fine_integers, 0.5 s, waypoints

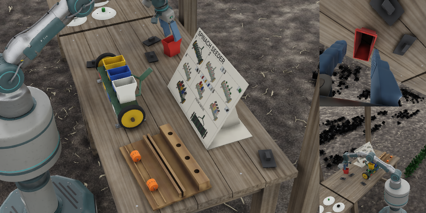R 804 -108 97, 21 0 -98, 4 100 1, 64. Base. Camera -400 -1503 1196, 48 60 -64, 75 -66 -5
80365,-10805,9723,652,29305,6,6417,0,0,0

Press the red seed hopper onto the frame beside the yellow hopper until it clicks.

80303,-11110,5184,650,29307,7,6412,-1,9,1
